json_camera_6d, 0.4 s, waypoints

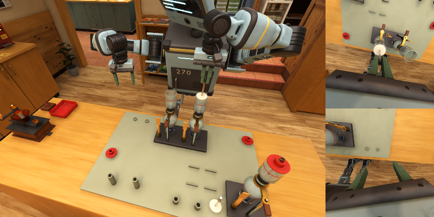R -197 -136 829, 2 74 67, -100 6 -4, 72. L 172 -116 639, 1 73 68, -97 -16 18, 10. Base. Camera 750, -1 -73 -68
{"right": {"position": [-0.197, -0.136, 0.829], "rotation": [0.064, 0.672, -0.738, -0.998, 0.056, -0.036], "gripper": 0.072}, "left": {"position": [0.172, -0.116, 0.639], "rotation": [-0.243, 0.663, -0.709, -0.970, -0.158, 0.184], "gripper": 0.010}, "base": [0.000, 0.000, 0.000]}

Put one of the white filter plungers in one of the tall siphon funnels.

{"right": {"position": [-0.197, -0.137, 0.829], "rotation": [0.064, 0.672, -0.738, -0.998, 0.056, -0.036], "gripper": 0.072}, "left": {"position": [0.173, -0.093, 0.660], "rotation": [-0.243, 0.662, -0.709, -0.970, -0.159, 0.184], "gripper": 0.000}, "base": [0.000, 0.000, 0.000]}
